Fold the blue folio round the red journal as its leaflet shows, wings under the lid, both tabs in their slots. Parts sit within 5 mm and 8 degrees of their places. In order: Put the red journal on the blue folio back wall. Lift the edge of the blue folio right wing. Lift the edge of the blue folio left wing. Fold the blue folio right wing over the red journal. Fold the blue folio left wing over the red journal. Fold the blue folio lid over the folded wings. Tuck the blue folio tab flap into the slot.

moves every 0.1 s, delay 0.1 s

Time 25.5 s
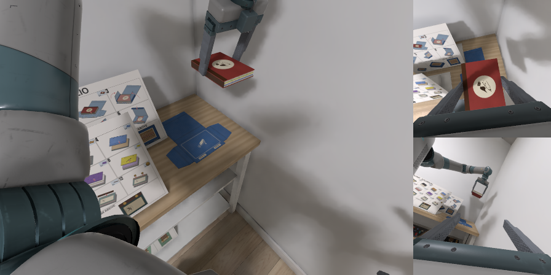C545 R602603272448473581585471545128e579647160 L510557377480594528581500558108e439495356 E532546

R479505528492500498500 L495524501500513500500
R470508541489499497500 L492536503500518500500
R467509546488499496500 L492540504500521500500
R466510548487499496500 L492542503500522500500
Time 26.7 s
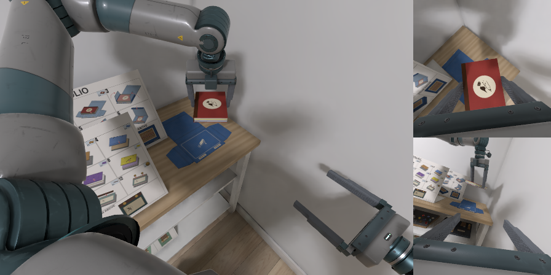C546 R572612315445513582581482557128e597649189 L504593381502594534600500495108e419519362 E532546

R466510549486500495500e498500574 L492539502500523500500
R466510549486499496500e494496575 L493539502500523500500
R466509548485499496500e491492574 L494539502500522499500
R466509548486499496500e488488573 L493539502500522499500
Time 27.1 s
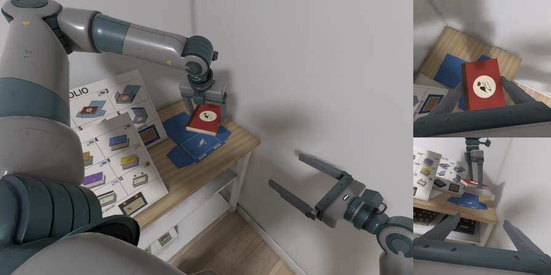C546 R561616332446530579579488560128e596649213 L502608382511594532595500468108e411528361 E532546

R466509548486500495500 L493540502500522500500
R466510547486500495500 L493541502500522500500
R467509547486500496500 L493540503501522500500
R469508544487499496500 L493539503501520500500
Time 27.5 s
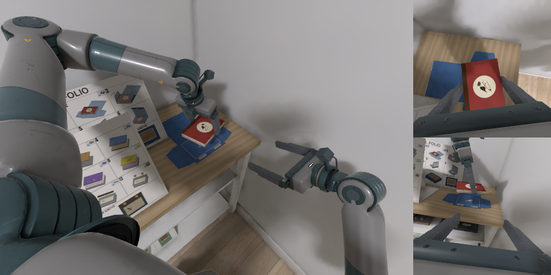C546 R548620350447545571578494562128e592645238 L500623383519594528583500444108e405537359 E532546

R472507539489499497500e482479551 L494535501500518500500e492515497
R482504525493500497500 L496522500500512500500e497508499
L498509499
R498499501
